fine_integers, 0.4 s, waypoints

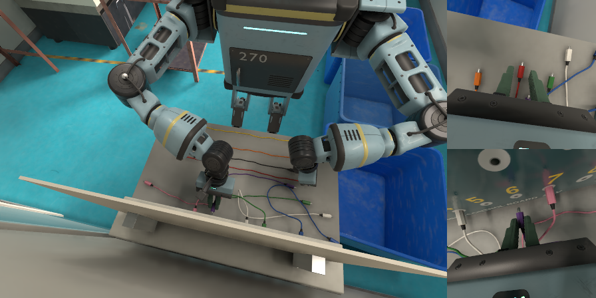R 561 -95 73, 47 -1 -88, -2 -100 0, 13. L 398 231 56, 1 47 -88, 100 -4 -1, 30. Base. Camera 675 -15 765, -42 -12 -90, -21 98 -3
56107,-9526,7253,30405,-321,7548,1258,39801,23058,5598,-19946,-19052,-4848,2959,0,0,0

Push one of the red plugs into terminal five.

57572,-9550,7269,30446,-57,7558,9,40097,22973,3135,-19855,-19131,-4824,2959,4,0,0
